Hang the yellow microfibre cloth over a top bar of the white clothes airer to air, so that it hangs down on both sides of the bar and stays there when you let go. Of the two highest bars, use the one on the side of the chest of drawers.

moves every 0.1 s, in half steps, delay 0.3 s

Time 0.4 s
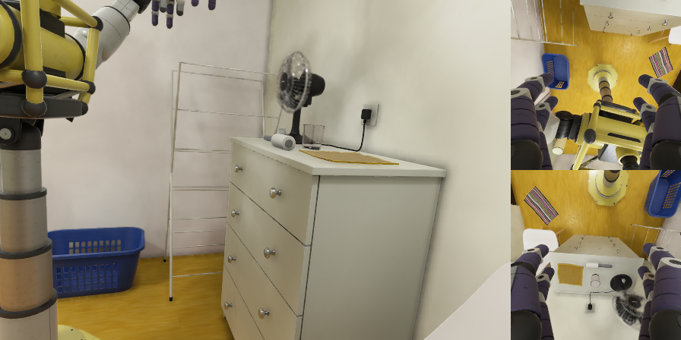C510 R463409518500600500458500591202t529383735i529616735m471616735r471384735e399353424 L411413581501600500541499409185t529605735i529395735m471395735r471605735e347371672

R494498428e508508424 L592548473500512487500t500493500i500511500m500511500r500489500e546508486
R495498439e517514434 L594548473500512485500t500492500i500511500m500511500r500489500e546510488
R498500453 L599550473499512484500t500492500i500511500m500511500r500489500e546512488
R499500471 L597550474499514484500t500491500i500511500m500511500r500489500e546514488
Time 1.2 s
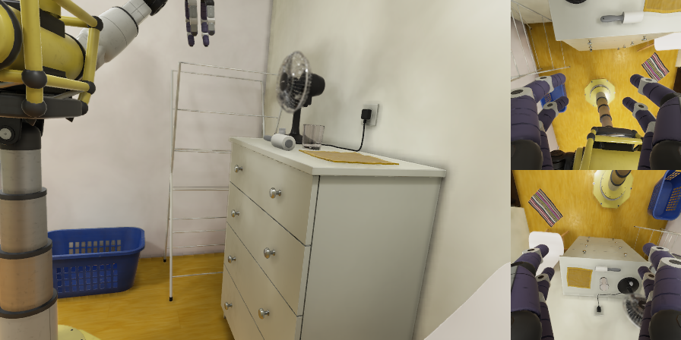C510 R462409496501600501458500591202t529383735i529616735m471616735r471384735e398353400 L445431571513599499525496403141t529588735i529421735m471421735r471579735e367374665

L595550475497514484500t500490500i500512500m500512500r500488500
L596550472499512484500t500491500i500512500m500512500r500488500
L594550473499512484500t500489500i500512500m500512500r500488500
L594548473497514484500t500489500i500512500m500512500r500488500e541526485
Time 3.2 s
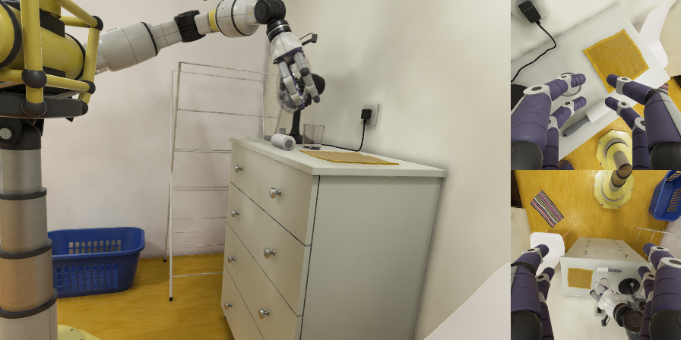C510 R462409495500600500458500591202t529383735i529616735m471616735r471384735e398353400 L546482542546587482474494404044t529535734i529465734m471465734r471535734e421408636

L597550476498512482500e535560458
L595548475498512482500e534560454
L587544477499510484500e529560453
L576536481498508486500e524554457
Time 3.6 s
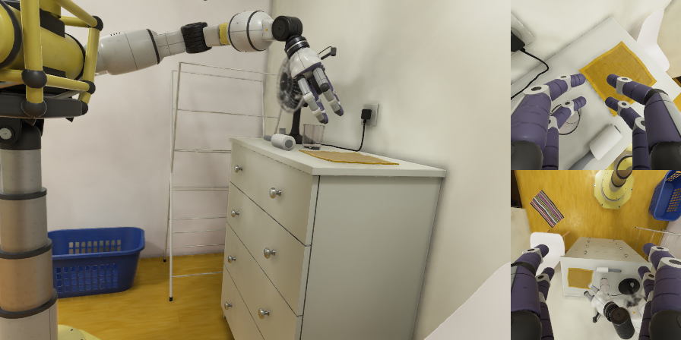C510 R462409495500600500458500591202t529383735i529616735m471616735r471384735e398353400 L569494535551583476463496407045t529535734i529465734m471465735r471535734e431422627

L555526487498504488500
L537516492499502490500
L522508495
L510504499500500494500
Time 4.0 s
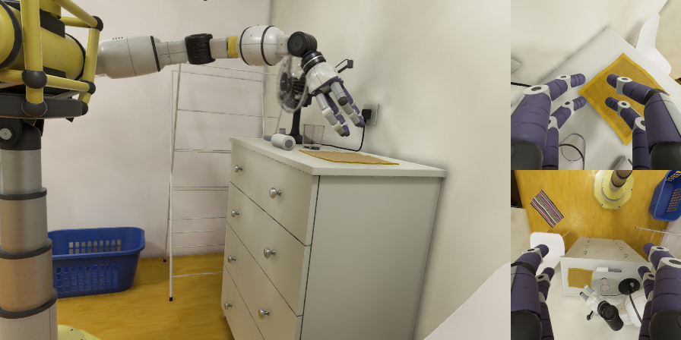C510 R462409495500600500458500591202t529383735i529616735m471616735r471384735e398353400 L586503530554579471455498411045t529535734i529465734m471465735r471535734e438435615

hold
hold
hold
hold
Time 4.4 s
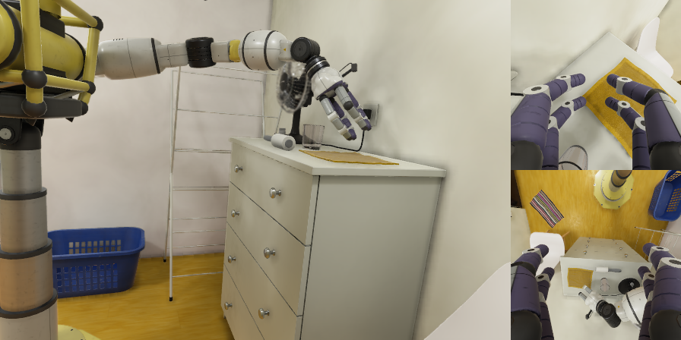C510 R462409495500600500458500591202t529383735i529616735m471616735r471384735e399353400 L590505529557577470454499411045t529535734i529465734m471465735r471535734e439439612

L506514498
L511526496
L515540493
L517544495
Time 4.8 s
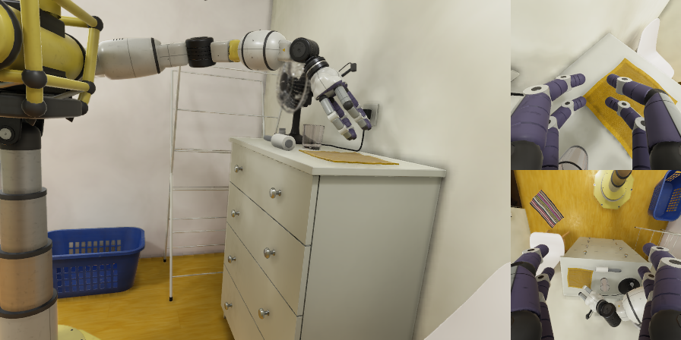C510 R462409495500600500458500591202t529383735i529616735m471616735r471384735e399353400 L590504529557576470454500411045t529535734i529465734m471465735r471535734e439439612

L511540495
L508530498
L502524499
L500522500
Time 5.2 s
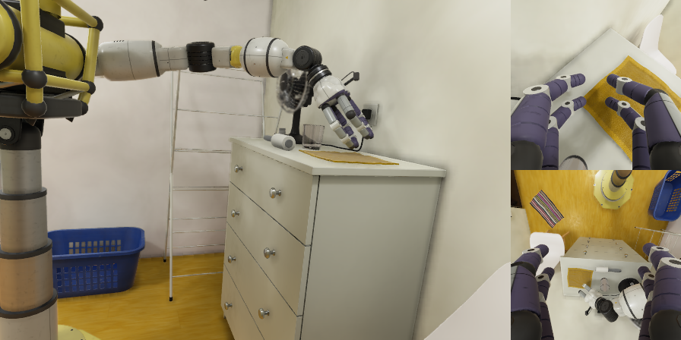C510 R462409495500600500458500591202t529383735i529616735m471616735r471384735e399353400 L593513528557577470454499411045t529535734i529465734m471465735r471535734e440444609

L501512502
hold
L500504500
Lm500499500
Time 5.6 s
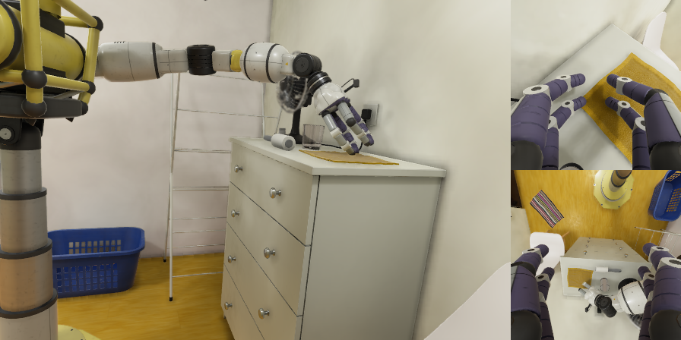C510 R462409495500600500458500591202t529383735i529616735m471616735r471384735e399353400 L594517528557576470454500411045t529535734i529465734m471465734r471535734e441447608

hold
L502508499
L502510499
L500510500m500498501
hold
Lr500501501
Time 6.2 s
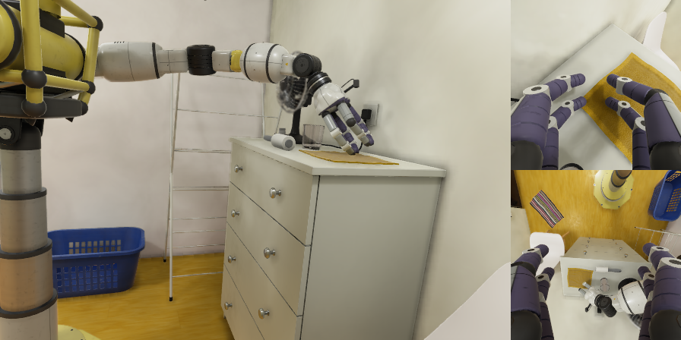C510 R461409495500600500458500591202t529383735i529616735m471616735r471384735e399353400 L594517528557576470454500411046t529536734i529465734m471465734r471536734e441448608

hold
Lt500496500i500505500m500503501r500496501
hold
Lt500496500i500505500m500505500r500495500
L502512499t500496500i500505500m500506499r500494499
Lt500496501m500505500r500494500
Lt500496500i500505500m500504500r500495500
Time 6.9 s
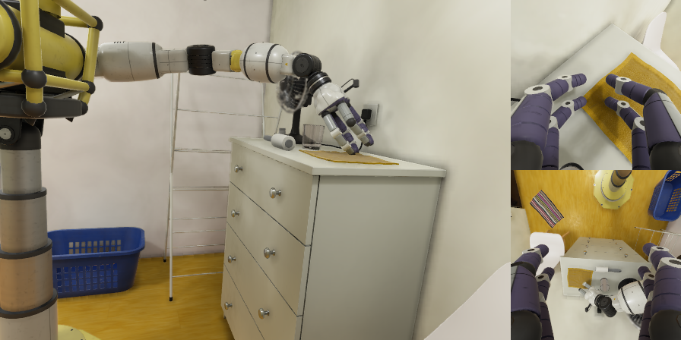C510 R461409495500600500458500591202t529383735i529616735m471616735r471384735e399353400 L593517528557576470454500411041t529533734i529467734m471465735r471534735e441447608

Lt500495500i500505500m500504500r500495500
Lt500495500i500505500m500504500r500495500
Lt500495500i500505500m500504500r500495500
Lt500495500i500505500m500504500r500495500
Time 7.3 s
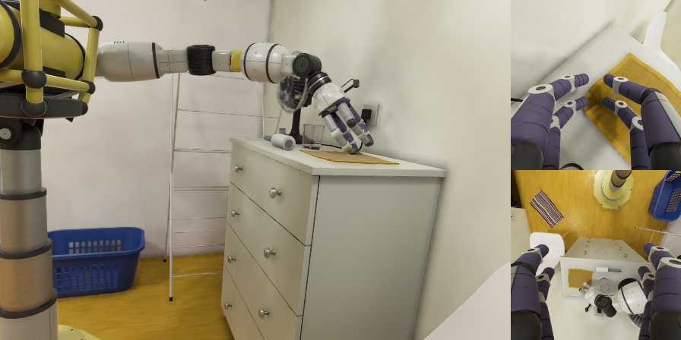C510 R461409495500600500458500591202t529383735i529616735m471616735r471384735e399353400 L593517528557576470454500411029t529527735i529473734m471471734r471528735e441448608

Lt500495500i500505500m500504501r500495500
Lt500495500i500505500r500495500
Lt500495500i500505500m500504500r500496500
Lt500495500i500505500m500505500r500495500
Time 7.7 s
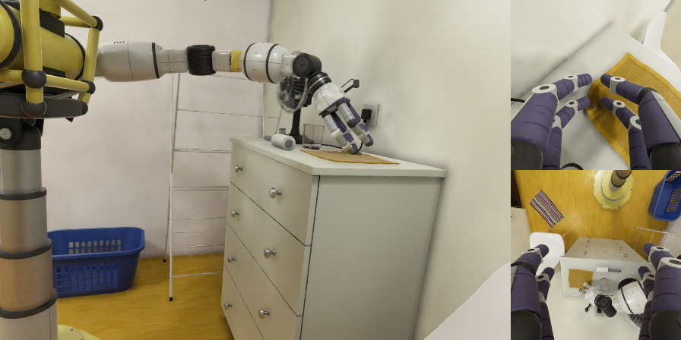C510 R461409495500600500458500591202t529383735i529616735m471616735r471384735e399353400 L593518528557576470454500411016t529521734i529479734m471475734r471523734e441448608

Lt500495500i500505500r500496500
Lt500495500i500505500m500504500r500496500
Lt500495500i500505500m500504500r500496500
Lt500495500i500506500m500504501r500496501
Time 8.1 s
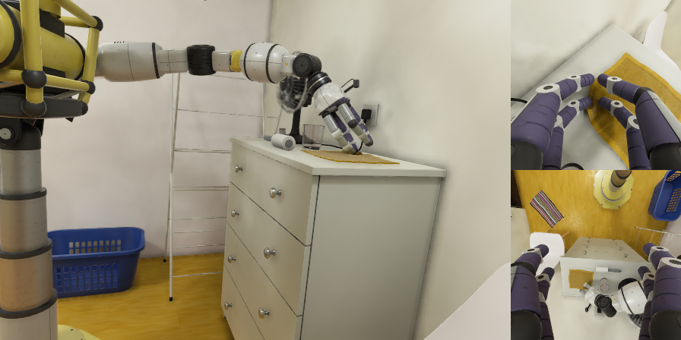C510 R461409495500600500458500591202t529383735i529616735m471616735r471384735e399353400 L594517528557576471454500411003t529514734i529485735m471479734r471518734e441448608

L500508500t500494499i500507499m500504500r500496500
L500496500m500504500r500495500
L498480501m500505500r500495500
L492456500501498502500r500495500
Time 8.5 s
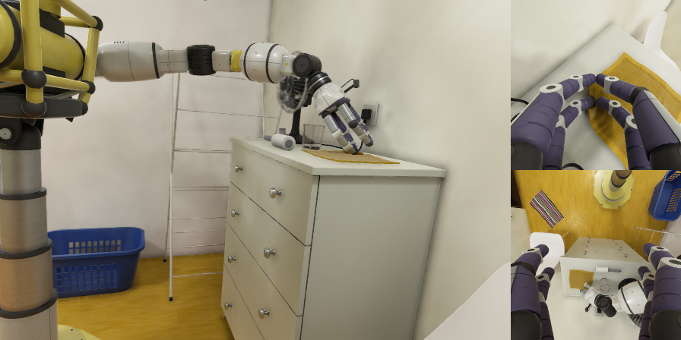C510 R461409495500600500458500591202t529383735i529616735m471616735r471384735e399353400 L594518528557576471454500411000t529510735i529488736m471483734r471514734e441448608

L480436502501496502500m500506500r500494500
L464426505500492506500m500507499r500494499
L450426509500488508500t500496498i500505498m500504498r500496498
L437422507502484514500t500491496i500513494m500512494r500488494
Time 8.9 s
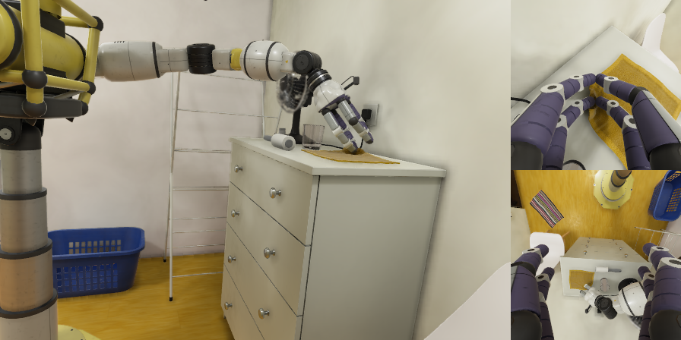C510 R462409495500600500458500591202t529383735i529616735m471616735r471384735e399353400 L593514528557577471455500411000t529510736i529488737m471486736r471511736e441445609

L429416507501480516500t500483492i500524489m500522489r500477489e475414506
L425410509502478518500t500476488i500534482m500533483r500467482
L424412511502478520500t500475487i500537481m500536482r500464481
L426412511503478522500r500465481
